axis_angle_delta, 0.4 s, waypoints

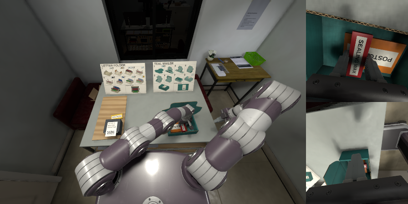R 366 -468 168, 14 29 -95, -99 -3 -15, 0. L 409 -261 36, 2 -4 -100, -7 100 -4, 39. Base. Camera 17 -7 871, 60 -2 -80, -4 -100 0

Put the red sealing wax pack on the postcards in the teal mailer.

right position: 0.0 0.0 0.0
left position: 0.0 0.0 -0.3; rotation: -0.91 -0.40 -0.05 0.1; gripper: 4.9
base: 0.0 0.0 0.0
